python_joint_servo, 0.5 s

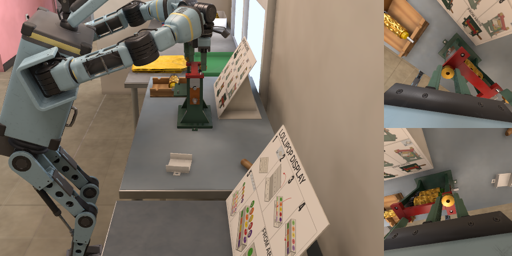R joints 133 15 -91 53 -78 104 -131, 613 -141 264, 0 -1 -100, -16 -99 1, 28. L joints 135 4 -97 54 -70 98 -109, 582 26 251, 0 0 -100, 35 -94 0, 29. Torso joints 431. Base. Camera 315 -1651 762, 15 88 -45, 99 -16 0
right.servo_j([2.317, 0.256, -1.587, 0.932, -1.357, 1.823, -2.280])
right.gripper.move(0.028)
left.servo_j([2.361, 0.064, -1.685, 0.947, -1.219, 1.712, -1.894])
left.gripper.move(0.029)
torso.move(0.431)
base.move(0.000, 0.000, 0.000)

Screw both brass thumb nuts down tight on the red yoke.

right.servo_j([2.315, 0.278, -1.579, 0.985, -1.351, 1.812, -2.237])
right.gripper.move(0.019)
left.servo_j([2.360, 0.065, -1.686, 0.950, -1.219, 1.710, -1.893])
left.gripper.move(0.019)
